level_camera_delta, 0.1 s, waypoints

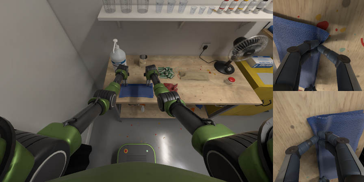R 112 841 605, 0 99 -17, 0 -17 -99, 0, tips 0 -9 144, 12 5 146, -12 4 145. L -107 842 608, 1 99 -17, -3 17 98, 0, tips 0 6 144, 12 -7 146, -12 -7 146. Base. Head 0 58. Camera 1770, 0 85 53, 100 0 0

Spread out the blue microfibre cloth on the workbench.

R500499501501500500543t500478502i500524501m500525501 L499499502501500500544t500525502i500477501m500477501 B500499500 E498500
